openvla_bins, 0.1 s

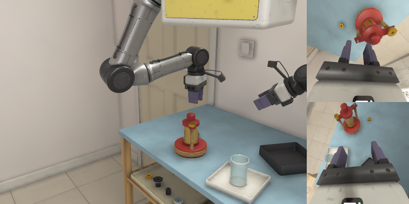R 389 -3 1063, -68 42 59, 51 -30 80, 66. L 172 -14 1197, 3 94 33, -53 30 -79, 35. Base. Camera 598, -3 -94 -33

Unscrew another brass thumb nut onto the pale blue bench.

128 128 128 128 128 128 179 124 135 112 129 140 132 94 128 128 128
